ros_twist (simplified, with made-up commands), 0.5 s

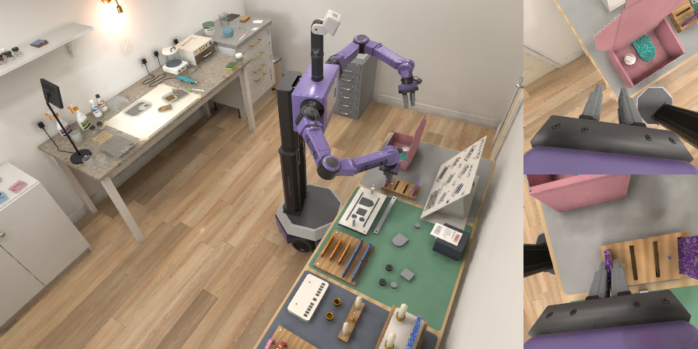R 493 -181 68, 6 30 -95, 98 -19 0, 10. L 519 275 219, 27 -37 -89, -80 -60 0, 30. Base. Camera 520 -1615 1461, -35 63 -70, 92 38 -11

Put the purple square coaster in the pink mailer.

right_twist: {linear: {x: 0.008, y: 0.050, z: 0.156}, angular: {x: -0.02, y: -0.11, z: 0.00}}
right_gripper: {position: 0.000}
left_twist: {linear: {x: 0.000, y: 0.000, z: 0.000}, angular: {x: 0.00, y: 0.00, z: 0.00}}
left_gripper: {position: 0.030}
cmd_vel: {linear: {x: 0.000, y: 0.000}, angular: {z: 0.000}}
